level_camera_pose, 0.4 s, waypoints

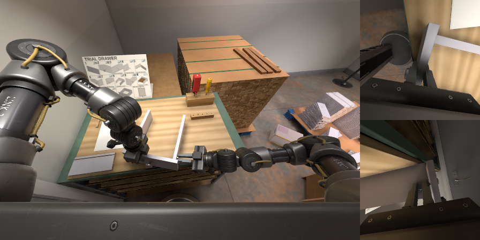R 1 563 208, -91 38 18, -20 0 -98, 12. L -172 538 206, -1 100 0, 20 0 98, 16. Base. Head 0 52. Camera 1515, 0 79 61, 100 0 0
R500641302409538518480500402012 L457635301499600500520500598016 B500500500 E500500

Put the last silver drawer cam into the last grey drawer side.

R500641302409538518480500402025 L457635301500600500520500598000
